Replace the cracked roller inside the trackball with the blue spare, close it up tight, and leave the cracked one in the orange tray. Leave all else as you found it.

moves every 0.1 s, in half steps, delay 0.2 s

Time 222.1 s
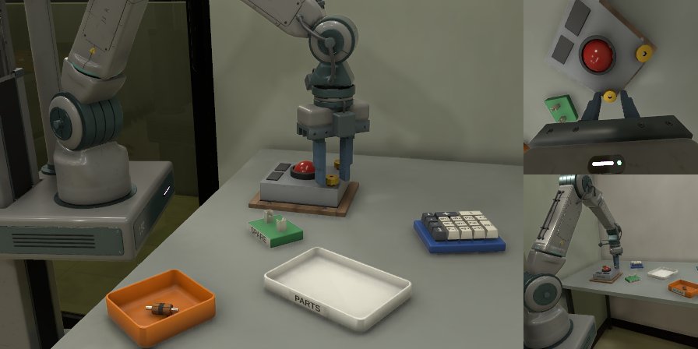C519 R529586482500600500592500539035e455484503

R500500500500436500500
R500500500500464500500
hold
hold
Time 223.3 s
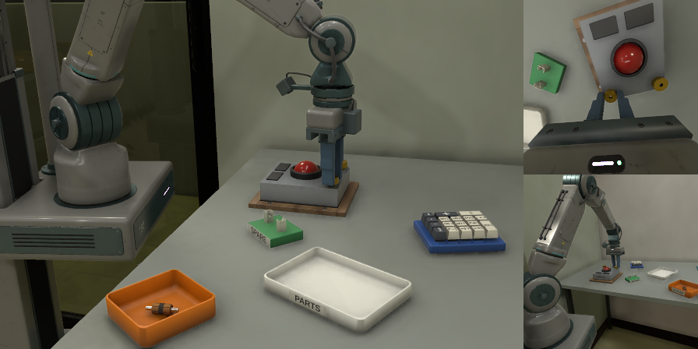C519 R529586482500600500549500587023e453485498

R502500500502594500500
R502500500502602500500
R502500500500604498500
R502500502500604498500
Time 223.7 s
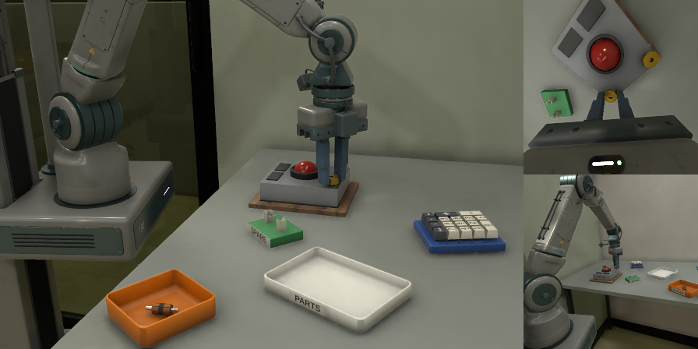C519 R529586482500600500590500544023e454484502

R502500502500602498500
R504500502500602498500
R504500502500604498500
R504500500500604498500
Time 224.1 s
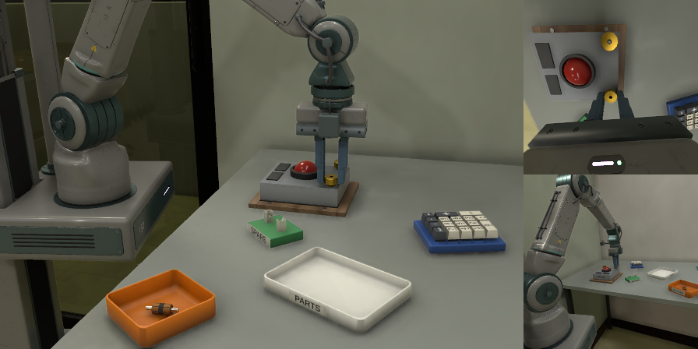C519 R528586481499600500595501468023e456484506

R504500500500604498500
R506500500500604498500
R506500500500602498500
R506500500500602498500
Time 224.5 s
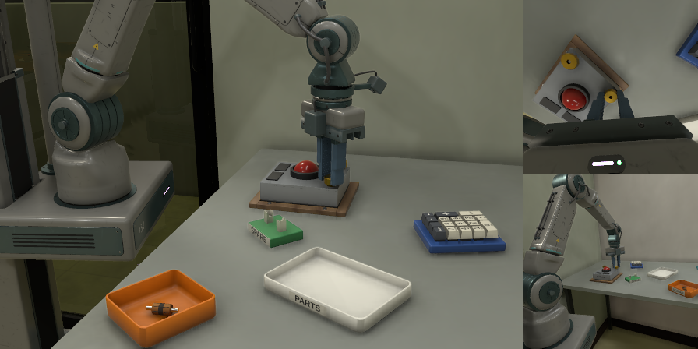C519 R528586482499600500552501415023e458483510

R506500500500604498500
R506500500500604498500
R506500500500604498500
R506500498500604498500
